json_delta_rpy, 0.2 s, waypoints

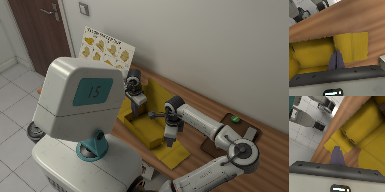R 383 -125 92, 1 1 -100, 93 36 1, 0. L 477 130 32, 0 0 -100, 28 96 0, 2. Base. Camera -214 -386 1064, 58 38 -72, 56 -83 0

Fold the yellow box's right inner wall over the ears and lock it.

{"right": {"position": {"x": -4.0, "y": -27.5, "z": -10.2}, "rotation": {"roll": -0.2, "pitch": 0.4, "yaw": 16.0}}, "left": {"position": {"x": 0.7, "y": -0.3, "z": 7.6}, "rotation": {"roll": -0.1, "pitch": 0.0, "yaw": 0.0}, "grip": 0.00}}
